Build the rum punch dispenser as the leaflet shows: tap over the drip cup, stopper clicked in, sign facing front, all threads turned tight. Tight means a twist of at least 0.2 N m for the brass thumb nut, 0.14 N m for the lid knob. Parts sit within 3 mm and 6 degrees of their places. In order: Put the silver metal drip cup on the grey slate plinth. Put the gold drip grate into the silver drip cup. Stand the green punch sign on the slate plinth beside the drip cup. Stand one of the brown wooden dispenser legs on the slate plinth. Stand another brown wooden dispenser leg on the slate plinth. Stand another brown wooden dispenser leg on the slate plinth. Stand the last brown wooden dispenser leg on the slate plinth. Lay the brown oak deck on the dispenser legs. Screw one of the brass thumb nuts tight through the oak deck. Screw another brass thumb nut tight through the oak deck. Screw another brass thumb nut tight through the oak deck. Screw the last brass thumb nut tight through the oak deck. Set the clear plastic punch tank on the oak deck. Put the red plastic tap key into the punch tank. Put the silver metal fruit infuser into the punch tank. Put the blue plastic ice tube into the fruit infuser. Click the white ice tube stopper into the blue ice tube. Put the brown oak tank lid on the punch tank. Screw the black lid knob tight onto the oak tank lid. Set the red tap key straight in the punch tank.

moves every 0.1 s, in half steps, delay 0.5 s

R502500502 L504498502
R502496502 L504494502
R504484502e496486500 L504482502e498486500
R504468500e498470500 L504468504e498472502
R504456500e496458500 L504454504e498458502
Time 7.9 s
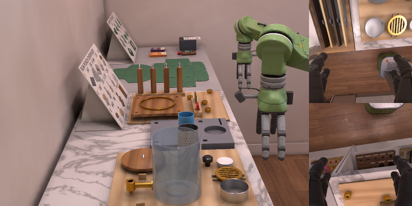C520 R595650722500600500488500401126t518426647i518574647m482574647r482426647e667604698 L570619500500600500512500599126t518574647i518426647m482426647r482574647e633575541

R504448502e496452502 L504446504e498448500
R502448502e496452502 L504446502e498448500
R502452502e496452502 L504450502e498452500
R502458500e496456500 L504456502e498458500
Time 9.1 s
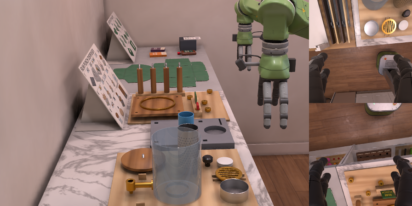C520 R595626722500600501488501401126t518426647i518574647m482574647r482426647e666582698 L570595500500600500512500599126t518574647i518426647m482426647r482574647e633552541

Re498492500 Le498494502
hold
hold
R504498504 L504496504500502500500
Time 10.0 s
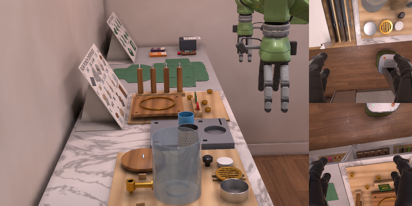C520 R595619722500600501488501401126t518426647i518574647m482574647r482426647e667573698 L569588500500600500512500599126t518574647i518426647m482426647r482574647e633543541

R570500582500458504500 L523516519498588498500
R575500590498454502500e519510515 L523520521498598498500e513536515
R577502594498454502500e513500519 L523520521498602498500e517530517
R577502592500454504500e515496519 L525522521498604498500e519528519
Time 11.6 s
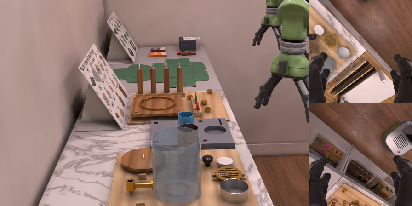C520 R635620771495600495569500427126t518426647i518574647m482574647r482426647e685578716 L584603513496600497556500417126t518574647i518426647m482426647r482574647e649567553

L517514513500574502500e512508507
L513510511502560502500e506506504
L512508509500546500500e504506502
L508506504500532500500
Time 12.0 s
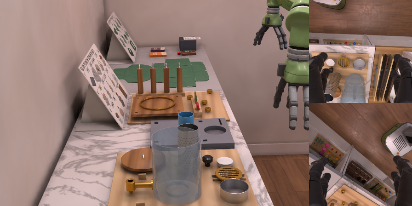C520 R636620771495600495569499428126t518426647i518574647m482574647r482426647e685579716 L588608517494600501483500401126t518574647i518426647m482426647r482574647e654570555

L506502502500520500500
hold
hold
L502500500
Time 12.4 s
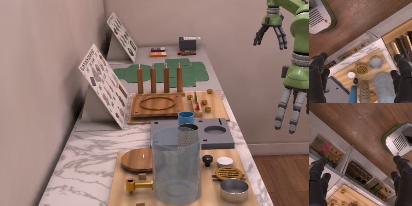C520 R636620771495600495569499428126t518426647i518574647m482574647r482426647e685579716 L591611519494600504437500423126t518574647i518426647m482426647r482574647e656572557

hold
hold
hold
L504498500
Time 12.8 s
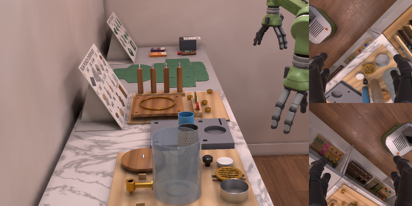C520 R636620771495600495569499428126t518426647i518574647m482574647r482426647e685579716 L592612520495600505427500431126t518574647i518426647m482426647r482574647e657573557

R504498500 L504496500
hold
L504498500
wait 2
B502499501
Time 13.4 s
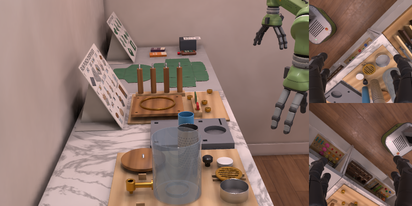C520 R636620771495600495569499428126t518426647i518574647m482574647r482426647e685579716 L592612520495600505428500431126t518574647i518426647m482426647r482574647e657573557

B508497506
B518493512
B527489519
R492504503500500500500 B535486524
B542484529
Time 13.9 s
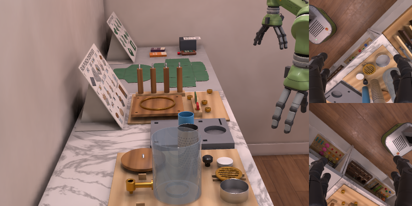C520 R636620771495600495569499428126t518426647i518574647m482574647r482426647e684579717 L592612520495600505428500431126t518574647i518426647m482426647r482574647e657572557

B548482532
B551481535
B552481536
B552481536
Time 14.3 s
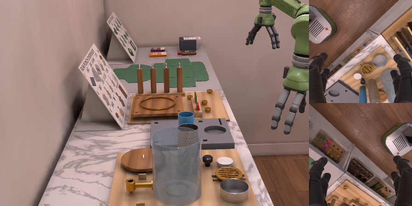C520 R620619771495600495573500432126t518426647i518574647m482574647r482426647e670579720 L589612518495600505431500427126t518574647i518426647m482426647r482574647e650572559

B551481534
B547482532
B542485529
B535487524
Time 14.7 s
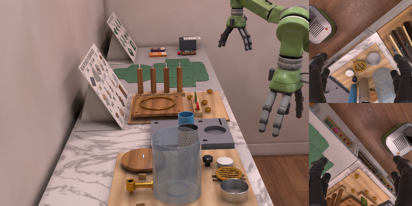C520 R584620771496600494580500440126t518426647i518574647m482574647r482426647e641579724 L579612515495600504439500421126t518574647i518426647m482426647r482574647e638572561

B527489519
B518493513
B509497506
hold
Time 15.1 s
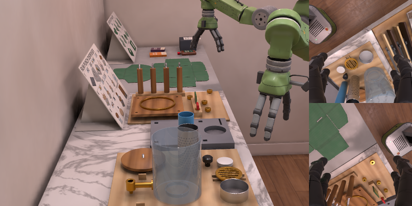C520 R551620766497600494585500448126t518426647i518574647m482574647r482426647e613579724 L571612511494600503447500415126t518574647i518426647m482426647r482574647e626572563

hold
hold
hold
hold
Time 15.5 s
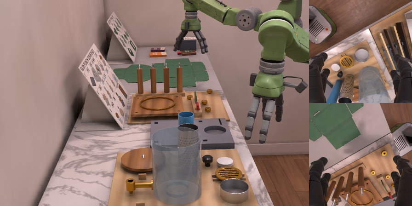C520 R537620763497600493587499451126t518426647i518574647m482574647r482426647e601579724 L568612509494600503451500413126t518574647i518426647m482426647r482574647e620572563

hold
hold
hold
hold
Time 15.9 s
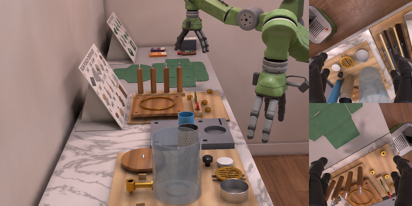C520 R539619763496600494587500451126t518426647i518574647m482574647r482426647e601579724 L569612509494600503451500413126t518574647i518426647m482426647r482574647e620572563

Rt500504500i500496500m500496500r500504500 L502502501500494500500t500496500i500504500m500504500r500496500
R502502501t500509500i500491500m500491500r500509500 L497510503500484500500t500490500i500510500m500510500r500490500
R500502500t500512500i500489500m500489500r500511500 L489522507500470500500t500488500i500512500m500512500r500488500
Rt500510500i500489500m500489500r500511500 L484532509501458498500t500490500i500511500m500511500r500489500
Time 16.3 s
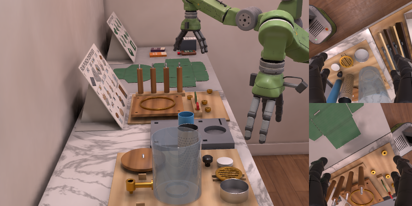C520 R538620763497600494587500451126t518426647i518574647m482574647r482426647e601579724 L568612509494600503451500413126t518574647i518426647m482426647r482574647e620572563

Rt500507500i500489500m500489500r500511500 L477544511499442497500t500493500i500510500m500510500r500490500
Rt500505500i500489500m500489500r500511500 L474554512499428497500t500495500i500504500m500504500r500496500
Rt500505500i500489500m500489500r500511500 L471562515501416498500t500495500i500504500m500504500r500496500
Rt500506500i500489500m500489500r500511500 L467566514501410496500t500497501i500513501m500513501r500487501
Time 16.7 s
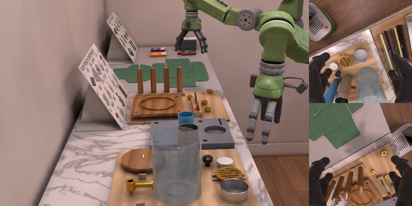C520 R538620763497600494587500451114t518435647i518565647m482565647r482435647e601579724 L567614510494600502461500408113t518565647i518435647m482435647r482565647e620574564

Rt500507500i500489500m500489500r500511500 L467566514501412496500t500503500i500501500m500501500r500499500
Rt500508500i500489500m500489500r500511500 L470560513501420498500t500500499i500499500m500499500r500501500
Rt500509500i500489500m500489500r500511500 L474552512500430500500t500499499i500495499m500495499r500505499
Rt500509500i500488500m500488500r500512500e498498499 L480542510500440500500e484516498
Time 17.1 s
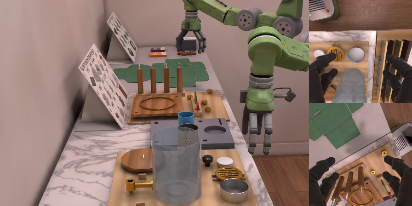C520 R538620763497600494587500451092t518443647i518552647m482552647r482448647e601579724 L561626512496600500512500401097t518556647i518443647m482443647r482557647e618577566

Rt500509500i500488500m500488500r500512500 L487532508502452501500
Rt500509500i500487500m500487500r500513500 L489526507502462501500
Rt500512500i500494500m500494500r500506500 L492516504500474500500
Rt500512500i500495500m500495500r500505500 L497510503500486500500
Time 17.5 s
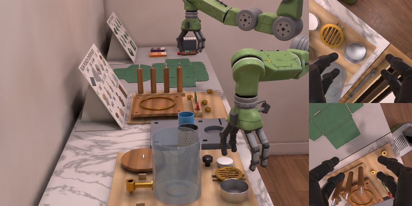C520 R538620763497600494587500451067t518454647i518537647m482537647r482463647e601579724 L554640515499600499570500429094t518555646i518446647m482446647r482554647e613579566

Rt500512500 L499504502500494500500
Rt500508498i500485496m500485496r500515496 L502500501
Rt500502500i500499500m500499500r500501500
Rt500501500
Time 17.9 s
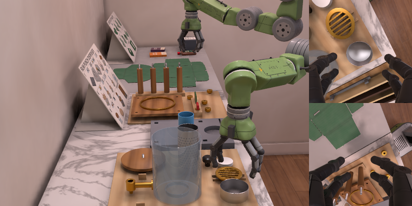C520 R538620763497600494587500451042t518467647i518526647m482526647r482474647e601579724 L551646516500600500586500449094t518555646i518445647m482445647r482555647e611581566

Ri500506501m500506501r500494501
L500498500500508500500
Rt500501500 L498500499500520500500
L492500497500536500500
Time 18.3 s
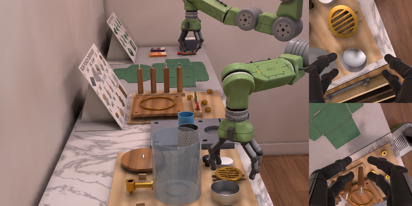C520 R538620763497600494587500451025t518476646i518517645m482517645r482483645e601579724 L551646516500600500587500450094t518555646i518445647m482445647r482555647e611581566

L489500496500552500500
L481500495500564500500
L473500492499568502500
L473498492499560502500
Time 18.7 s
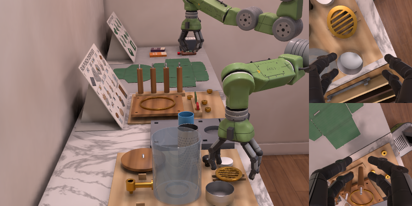C520 R538620763497600494587500451030t518477647i518523646m482523646r482477646e601579724 L551646516500600500583500444094t518555646i518445647m482445647r482555647e610581566

L476498496500548500500
L484496498500532500500
L492498499499518502500
L498498499499508502500
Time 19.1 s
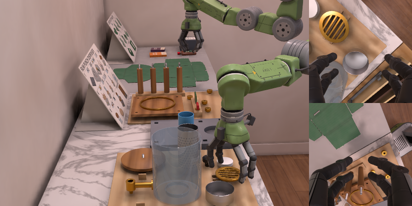C520 R538620763497600494587500451030t518477647i518523646m482523646r482477646e601579724 L546646515500600500551500414094t518555646i518445647m482445647r482555647e606581564

hold
hold
hold
L502504501
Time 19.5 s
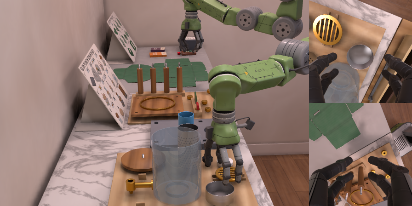C520 R538620763497600494587500451030t518477647i518523646m482523646r482477646e601579724 L542646514500600500526500404094t518555646i518445647m482445647r482555647e603580562

L500512500
L498524499
L498536499
L498542499
L498542499
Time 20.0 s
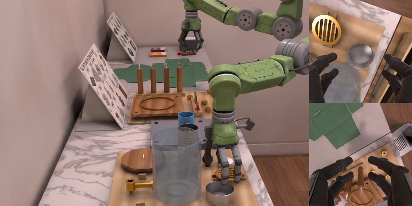C520 R538620763497600494587500451030t518477647i518523646m482523646r482477646e601579724 L542646514499600500526500403094t518555646i518445647m482445647r482555647e603580562

L500536500
L502530501
L502518501
L502510501
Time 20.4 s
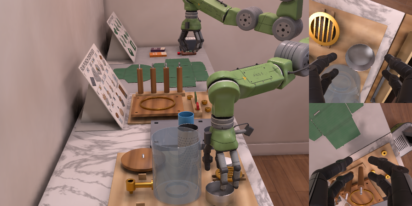C520 R538620763497600494587500451030t518477647i518523646m482523646r482477646e601579724 L541653514500600500526500403094t518555646i518445647m482445647r482555647e602582561

L502504501
hold
hold
hold
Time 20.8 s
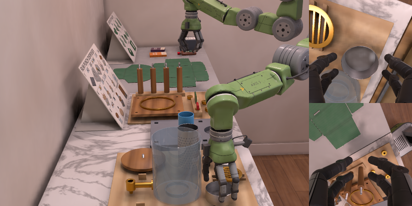C520 R538620763497600494587500451030t518477647i518523646m482523646r482477646e601579724 L540660514500600500526500403094t518555646i518445647m482445647r482555647e601584561

Lt500492500i500506500m500506500r500494500
Lt500486500i500511500m500511500r500489500
Lt500487500i500512500m500512500r500488500
Lt500493500i500512500m500512500r500488500
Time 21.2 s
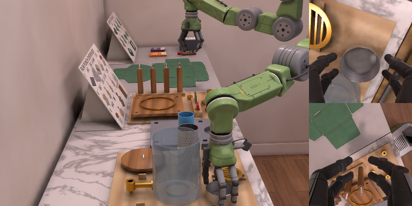C520 R538620763497600494587500451030t518477647i518523646m482523646r482477646e601579724 L540661514500600500526500403094t518555646i518445647m482445647r482555647e601585561

Li500512500m500512500r500488500
Lt500507500i500504500m500503500r500497500
Lt500499500i500510499m500509499r500491499
Lt500492500i500517498m500516498r500483498
L504494501i500520497m500519497r500479497
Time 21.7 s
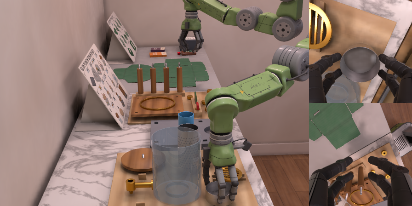C520 R538620763497600494587500451030t518477647i518523646m482523646r482477646e601579724 L540661514499600500526500403069t518542647i518457647m482458647r482542647e601585561

L504488501
L502480501t500492499
Re497498501 L502470501e499498502
L504462501
L504458501
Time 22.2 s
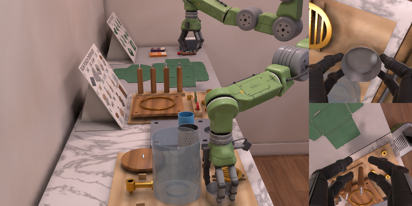C520 R538620763497600494587500451030t518477647i518523646m482523646r482477646e601579724 L540661514500600500526500403067t518544647i518460647m482461646r482542647e601585561

L502464501
L502474501
L502486501
L502494501
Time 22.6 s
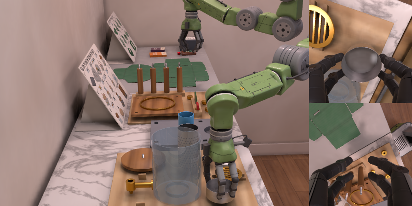C520 R538620763497600494587500451030t518477647i518523646m482523646r482477646e601579724 L540657514499600500526500403067t519544647i518461647m482462646r482542647e602584561

hold
hold
L505494510498502499500
L509490522498506499500
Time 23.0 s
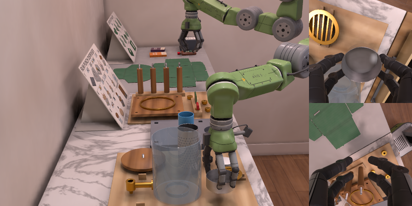C520 R538620763497600494587500451030t518477647i518523646m482523646r482477646e601579724 L540650514499600500526500403067t519544647i518461647m482462646r482542647e602582561

L511486540500512500500
L512480560500518500500
L514476584500524500500
L516476604500528500500
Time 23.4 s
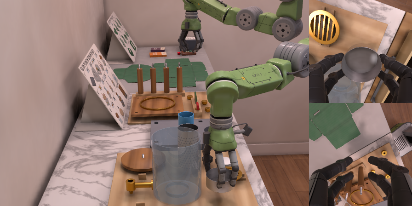C520 R538620763497600494587500451030t518477647i518523646m482523646r482477646e601579724 L540650514500600500526500403067t519544647i518461647m482462646r482542647e602582562

L514478614500530500500
L513482617500530500500
L512488619502532501500
L512492619503532499500
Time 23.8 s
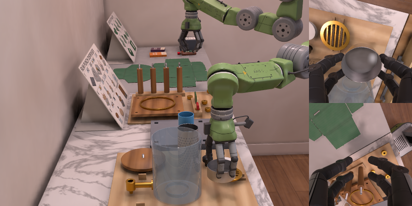C520 R538620763497600494587500451030t518477647i518523646m482523646r482477646e601579724 L543646526499600499513499401067t519544647i518461647m482462646r482542647e607586571

L512498619503532499500
L512502621503532499500
L512506619503532499500
L512510619503532499500
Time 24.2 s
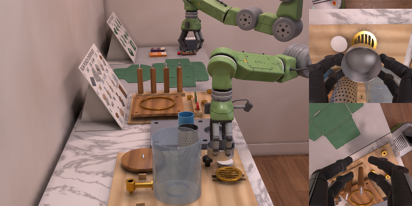C520 R538620763497600494587500451030t518477647i518523646m482523646r482477646e601579724 L545642551498600498491498400067t519544647i518461647m482462646r482542647e616590585

L512516619502532501500
L510520619502532501500
L512524615503532499500
L512524608503530499500
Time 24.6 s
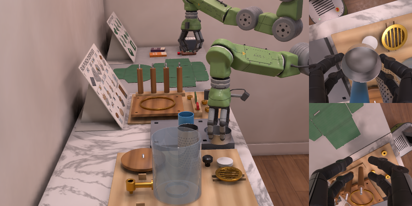C520 R538620763497600494587500451030t518477647i518523646m482523646r482477646e601579724 L547642577498600499468498405067t519544647i518461647m482462646r482542647e623591595

L510526597503526499500
L509524582502522501500
L507520564502518501500
L506514549502514501500
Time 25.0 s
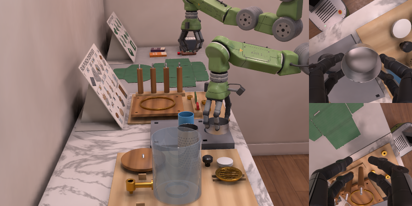C520 R538620763497600494587500451030t518477647i518523646m482523646r482477646e601579724 L550647605498600500444499417067t519544647i518461647m482462646r482542647e628594602

L506510532502508501500
L504506518500506500500
L504502508
hold
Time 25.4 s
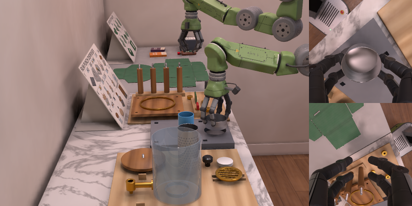C520 R538620763497600493587500451030t518477647i518523646m482523646r482477646e601579724 L551652621498600500433499426067t519544647i518461647m482462646r482542647e628596606

hold
hold
hold
hold
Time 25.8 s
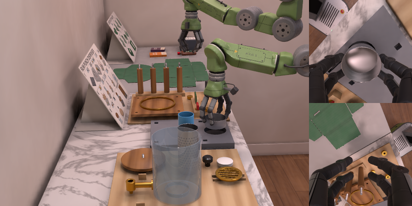C520 R538620763497600493587500451030t518477647i518523646m482523646r482477646e601579724 L551653626498600500429499429067t519544647i518461647m482462646r482542647e628596608

L501498496
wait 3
L503506497502500501500
L503514497
L501522496
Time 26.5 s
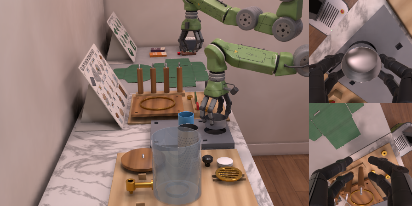C520 R538620763497600493587500451030t518477647i518523646m482523646r482477646e601579724 L551653625498600500429499429067t519544647i518461647m482462646r482542647e628596608

L501522496
L501524496
L503522499
L503518499
L503512499
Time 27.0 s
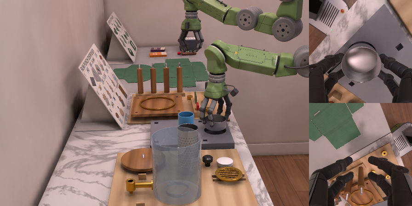C520 R538620763497600493587500451030t518477647i518523646m482523646r482477646e601579724 L551656625498600501429499429067t519544647i518461647m482462646r482542647e628598607

L503506499
L503502499
hold
hold
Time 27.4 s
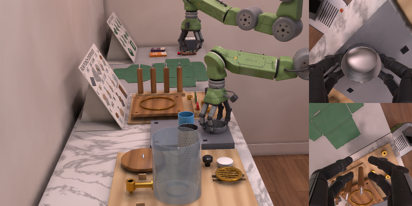C520 R538620763497600493587500451030t518477647i518523646m482523646r482477646e601579724 L551661625498600501429500429067t519544647i518461647m482462646r482542647e628600607

Lt500496500i500509499m500508499r500489499
L503504497t500501500i500501500m500501500r500500501
Li500499500m500499500r500501500
L504502499t500501500i500498500m500498500r500501500
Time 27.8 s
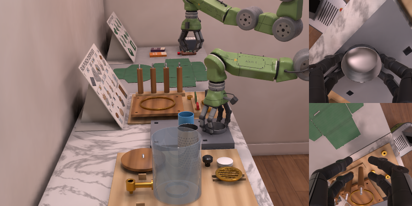C520 R538620763497600493587500451030t518477647i518523646m482523646r482477646e601579724 L551662625498600501429500429067t519544647i518461646m482462646r482542647e628600607

Lt500502500i500497500m500498500r500501499
Lt500503500i500496501m500497500r500502500
L503494497t500508500i500487501m500489500r500508500
L503484497t500509500i500481500m500486500r500511500
L503474497502496501500t500506500i500486500r500508500
L503470492500488500500i500495500
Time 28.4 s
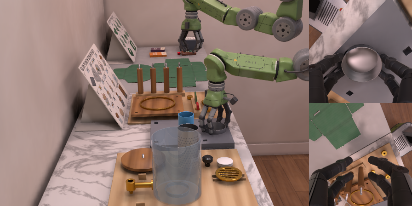C520 R538620763497600493587500451030t518477647i518523646m482523646r482477646e601579724 L551662625498600501429500429071t519546647i518459646m482460646r482545647e628600607

L503470474500472500500i500501500
L501474449501452498500
L503474422501432498500
L501474403499416497500
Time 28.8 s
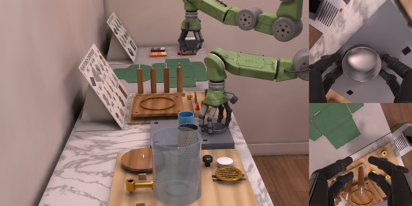C520 R538620763497600493587500451030t518477647i518523646m482523646r482477646e601579724 L551660625498600501429500429092t519554647i518446647m482449647r482553647e628599607

L501476390499406497500
L502478384501400498500
L503482380501398498500
L503486380501396498500
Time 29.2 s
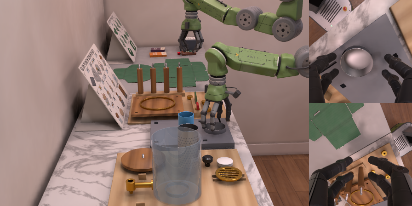C520 R538620763497600493587500451030t518477647i518523646m482523646r482477646e601578724 L551654618499600501451500413095t519555647i518444647m482446647r482555647e629595605

L503490380498396499500
L503494380498396499500
L502498382498396499500
L503500386498400499500
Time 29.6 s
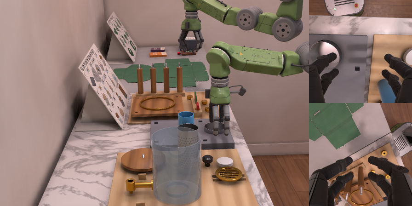C520 R538620763497600493587500451030t518477647i518523646m482523646r482477646e601578724 L551649594499600501520501402094t519555647i518444647m482446647r482555647e628591599

L502502399498410499500
L501502413500422500500
L503502433500438500500
L502502448497452501500
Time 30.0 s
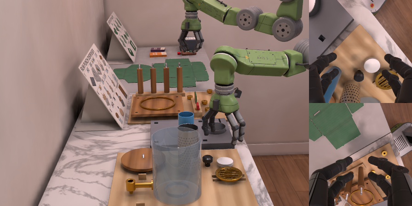C520 R538620763497600493587500451030t518477647i518523646m482523646r482477646e601579724 L551648568500600501583501444094t519555647i518444647m482446647r482555647e624587591

L501502467497468501500
L502500482497482501500
L503498491498492499500
hold
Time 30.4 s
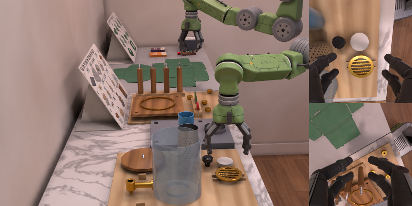C520 R538620763497600493587500451030t518477647i518523646m482523646r482477646e601579724 L551649548500600502600500505094t519555647i518444647m482446647r482555647e619584583

hold
L502500501
hold
hold
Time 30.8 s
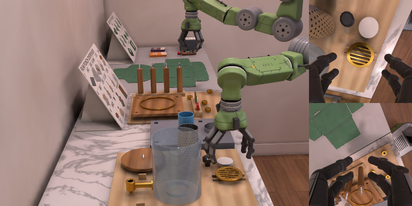C520 R538620763497600494587500451030t518477647i518523646m482523646r482477646e601579724 L551649541500600501596500526094t519555647i518444647m482446647r482555647e618583580

L502500501
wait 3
L502508501
Re498498499 L502518501e500518500
L502534501
